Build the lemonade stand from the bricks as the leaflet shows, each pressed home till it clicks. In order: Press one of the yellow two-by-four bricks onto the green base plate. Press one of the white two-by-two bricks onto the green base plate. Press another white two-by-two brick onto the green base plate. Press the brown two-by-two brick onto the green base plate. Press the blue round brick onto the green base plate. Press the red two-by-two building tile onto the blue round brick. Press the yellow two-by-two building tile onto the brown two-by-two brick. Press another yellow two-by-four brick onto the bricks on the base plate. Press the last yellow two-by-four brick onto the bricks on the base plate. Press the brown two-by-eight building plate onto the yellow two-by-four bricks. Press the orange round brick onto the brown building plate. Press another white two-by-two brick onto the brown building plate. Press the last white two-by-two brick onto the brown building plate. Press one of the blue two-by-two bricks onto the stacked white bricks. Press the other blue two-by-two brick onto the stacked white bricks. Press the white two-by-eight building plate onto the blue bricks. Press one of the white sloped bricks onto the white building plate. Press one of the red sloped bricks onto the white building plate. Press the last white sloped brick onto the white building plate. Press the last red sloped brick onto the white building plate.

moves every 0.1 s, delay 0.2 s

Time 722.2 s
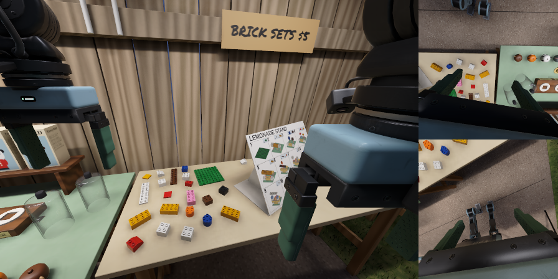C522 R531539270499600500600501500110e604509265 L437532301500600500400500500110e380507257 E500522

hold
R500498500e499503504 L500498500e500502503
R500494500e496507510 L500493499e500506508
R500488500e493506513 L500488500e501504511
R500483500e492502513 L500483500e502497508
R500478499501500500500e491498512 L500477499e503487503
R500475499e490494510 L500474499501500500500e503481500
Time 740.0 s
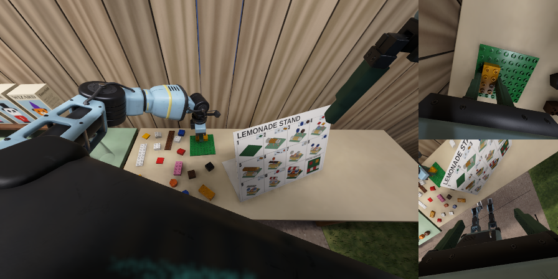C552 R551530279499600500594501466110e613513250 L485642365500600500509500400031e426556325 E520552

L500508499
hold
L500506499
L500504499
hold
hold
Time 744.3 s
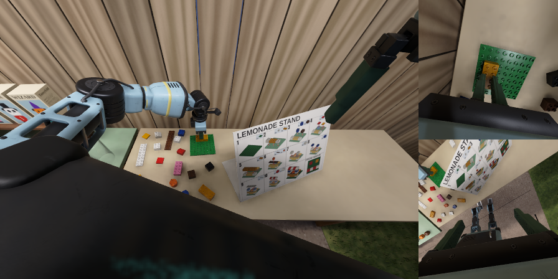C552 R551530279499600500594501466110e613513251 L485639365500600500509500400014e426554326 E520552

L494496499500501500500
L487491499500503500526
L475491500500506500500
L465497499499508500500
L458500499499509500500
L457501499500509500500
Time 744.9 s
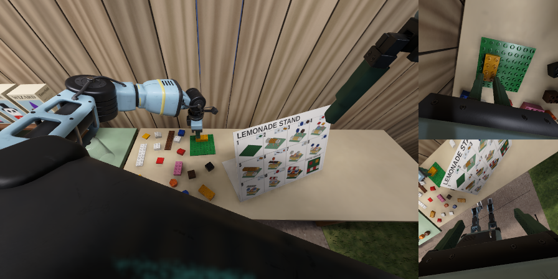C552 R551530279499600500594501466110e613513250 L479636365500600501504501400029e420552325 E520552

L461502499500509500500
L466502499500509500500
L474502499500509500500
L481502499499508500500
L489501500499505500500
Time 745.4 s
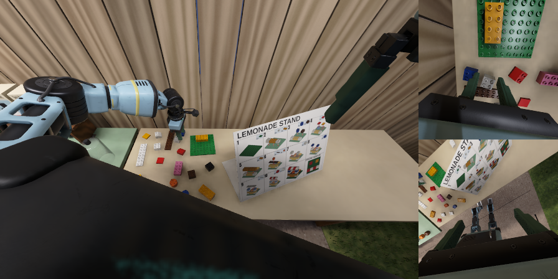C552 R551530279499600500594501466110e613513250 L459636364500600500488500401040e402550321 E520552

hold
hold
hold
L501506500500502501500
L501512499500504501500
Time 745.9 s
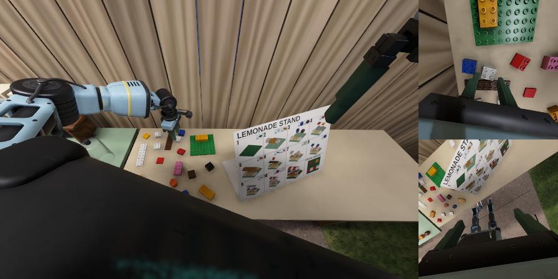C552 R551530279499600500594501466110e613513250 L452637364500600500479500402040e399550319 E520552

L500513499
L501511500
L501511500
L500511500e504502501
L499507500
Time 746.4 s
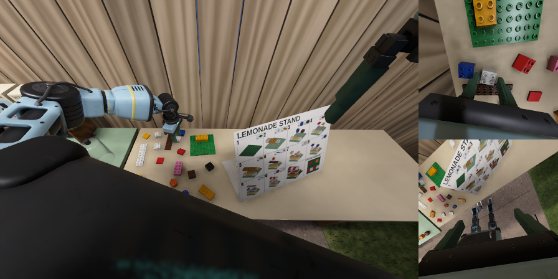C552 R551530279499600500594501466110e613513250 L453642364499600500475499403040e401553319 E520552

L500503500
hold
L500500500500500500460
hold
hold
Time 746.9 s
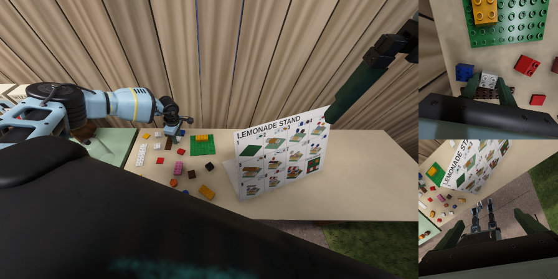C552 R551531279499600500594501466110e613513250 L453645364499600500475500403040e402554320 E520552

hold
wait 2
L501488500500498500500
L504476500500496500500
L520474500500491500500
L535481499500486500500
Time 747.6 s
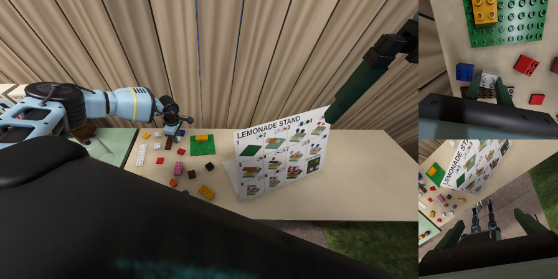C552 R551531279499600500594501466110e613513250 L452644364499600500476499403031e401553320 E520552

L540488500500484500500
L535495500500484500500
L524503499500488500500
L514507499500492500500
L507506500
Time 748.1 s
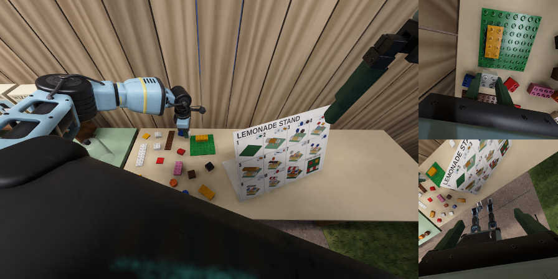C552 R551531279499600500594501466110e613513250 L469634364499600500501500400031e410550323 E520552

hold
hold
hold
L500506500
L500512500500499500500
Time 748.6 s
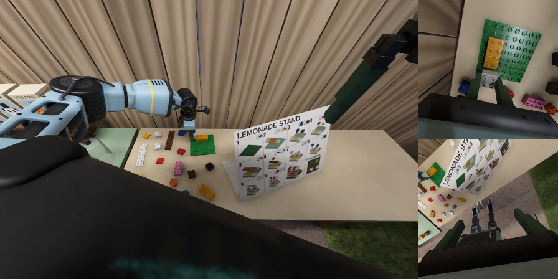C552 R551531279499600500594501466110e613513250 L473636364499600500508500400031e414552324 E520552

L500514500
L501511500
L502507500
L501504500
L500503500
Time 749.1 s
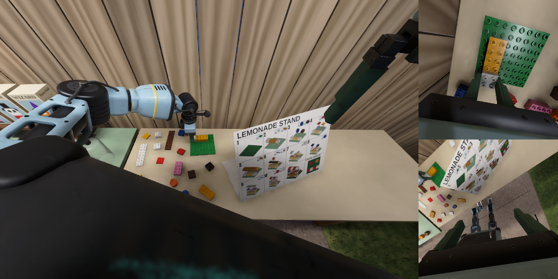C552 R551531279499600500594501466110e613513250 L473641364499600500509500400031e416554324 E520552

L499504500
L499504500
L500505500
L500508500
L500509500
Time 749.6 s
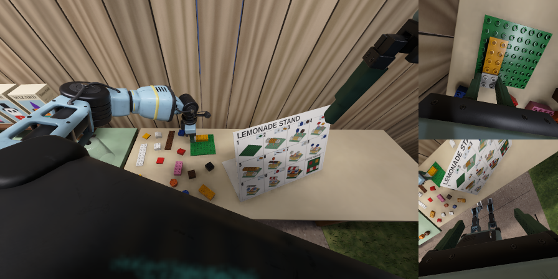C552 R551531279499600500594501466110e613513251 L473643364500600500509500400031e416555324 E520552

L500509500
hold
L499502500e500497501
L499497500
L500496500
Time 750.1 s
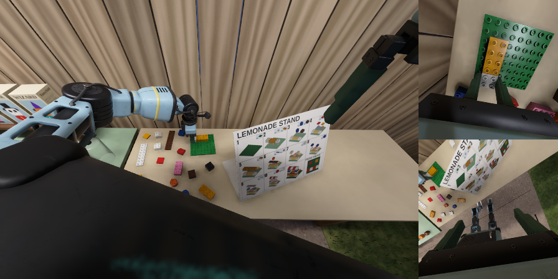C552 R551531279499600500594501466110e613513251 L473643364499600500509500400031e417556324 E520552

L500496500
hold
L500499500
hold
hold
L500502500
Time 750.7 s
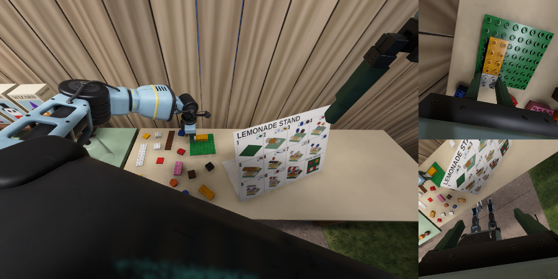C552 R551530279499600500594501466110e613513250 L473642364499600500509500400031e416554324 E520552

L500504500500500500512
L500504500
hold
hold
L500498499500500500507
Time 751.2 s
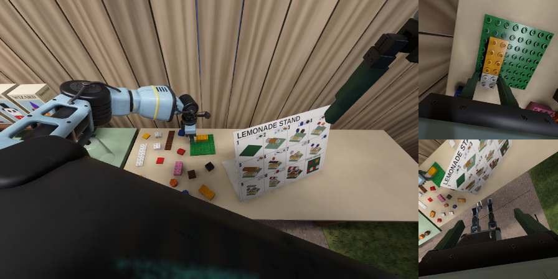C552 R551530279499600500594501466110e613513250 L473643364499600500509500400043e417555324 E520552

L498488499
L492478498
L477481495500499500500
L463492490500498500500
L455499488500497500500
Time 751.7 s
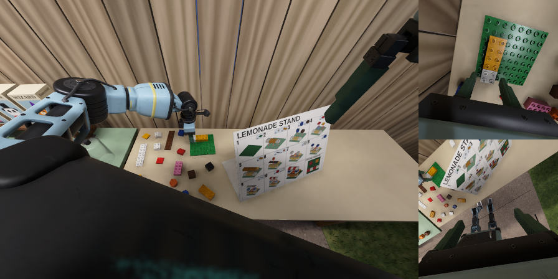C552 R551531279499600500594501466110e613513250 L472640364499600500509500400050e414552324 E520552

L452501488500497500500
L453501488499497500500
L454502487499497500500
L457502488500497500500
L461502489500497500500e473494481
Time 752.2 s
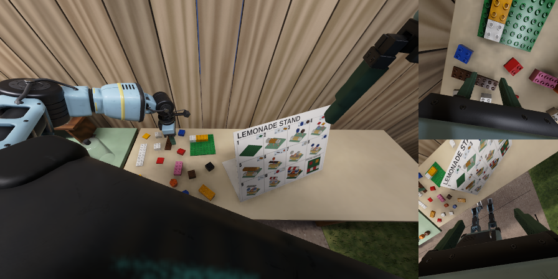C552 R551531279499600500594501466110e613513250 L451636358500600500513501401050e392549316 E520552

L470501492
L478500495500498500500
L489500497500498500500
L496500499
hold
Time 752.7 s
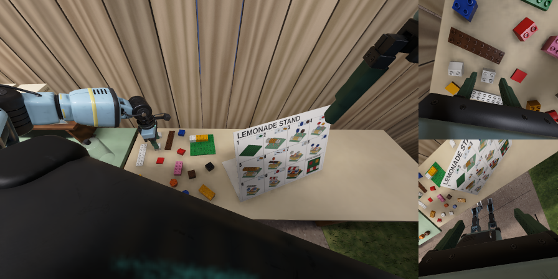C552 R551531279499600500594501466110e613513250 L429637352500600500518500402050e379547306 E520552

hold
L501510500
L501519500
L501519500
L500513501
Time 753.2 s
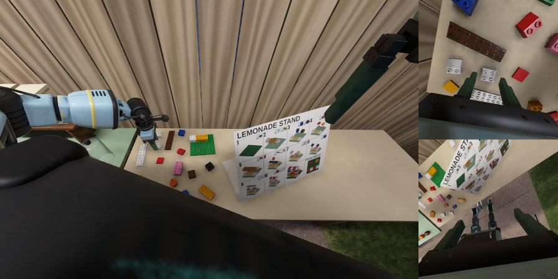C552 R551531279499600500594501466110e613513251 L429640352500600500519500402050e378548306 E520552

L500507500
hold
L500500500
L500500500500500500460
L500500500500500500460
L500500500500500500460
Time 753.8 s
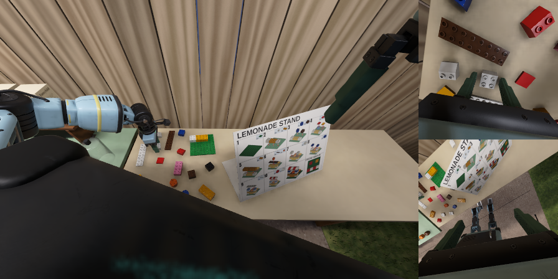C552 R551531279499600500594501466110e613513251 L429645352500600500519500402050e380550307 E520552

L500500500500500500466
hold
hold
L504489501
L511480503
L528481506500501500500
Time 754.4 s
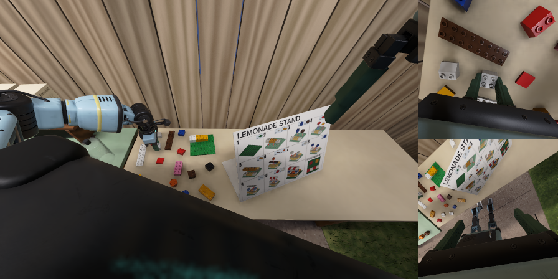C552 R551531279499600500594501466110e613513250 L429645352500600500519500402031e380550307 E520552

L543488508499502500500
L550491510500502500500e535499525
L552492511500502500500
L552492511500502500500
L552493510500502500500
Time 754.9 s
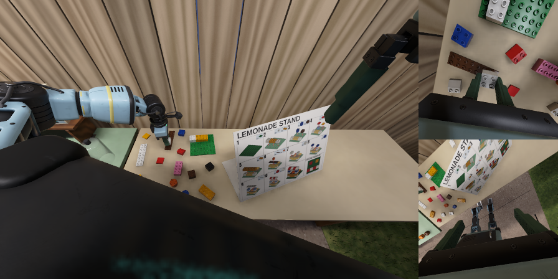C552 R551531279500600500594501466110e613513250 L445636355500600500517500402031e390548314 E520552

L552496510501502500500
L552497510501503500500
L552497510
L552498510500502500500
L544499509500502500500
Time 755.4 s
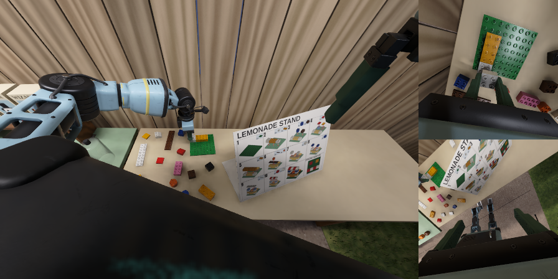C552 R551530279500600500594501466110e613513250 L471634361500600500514500401031e413550324 E520552

L536501507501502500500
L524505505501502500500
L514509503
hold
L501502500
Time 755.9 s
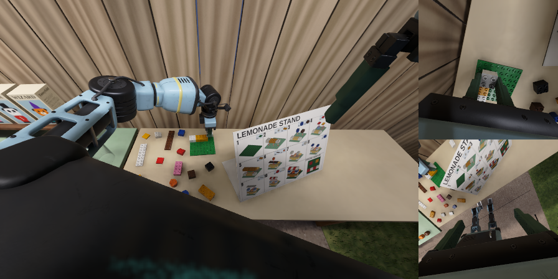C552 R551530279500600500594501466110e613513250 L495633365499600500510500400031e435553326 E520552

hold
L500500500
L500501500
L500507500
L500513501e504504499
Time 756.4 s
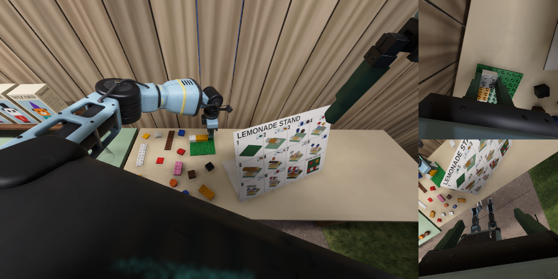C552 R551530279499600500594501466110e613513250 L497635366499600501509501400031e437555326 E520552

L499513500e503504499
L499510500e501504499
L499507500500500499500e501503499
L499504500e501503499
L500502500e501502500
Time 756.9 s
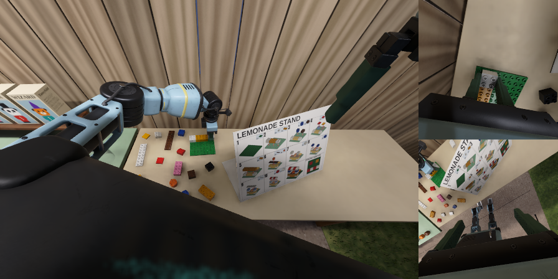C552 R551530279499600500594501466110e613512250 L497641366499600500509500400031e438556326 E520552

L500505499
L500505500
L500505500
L500507500
L500509500
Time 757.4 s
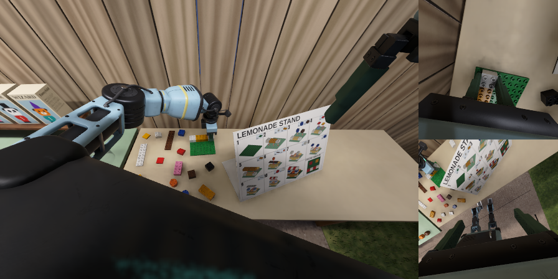C552 R551530279499600500594501466110e613513251 L497642366500600500509500400031e439558326 E520552

L500509500
hold
L500502500
L500497500
L500495500
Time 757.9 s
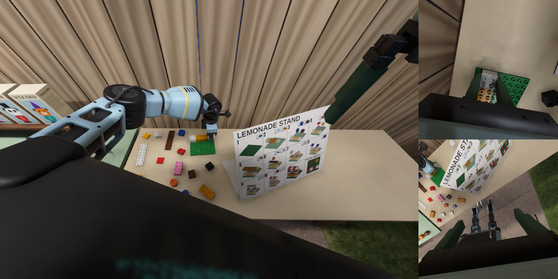C552 R551531279499600500594501466110e613513251 L497643366500600500509501400031e439558326 E520552

hold
hold
hold
hold
L500503500
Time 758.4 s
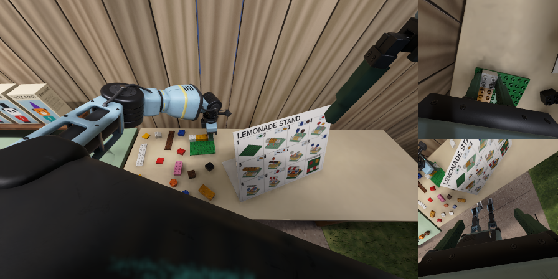C552 R551530279499600500594501466110e613513251 L497642366500600501509501400031e438557326 E520552

L500504500500500500512
L500503500
L500501500
hold
L500498500500500501507
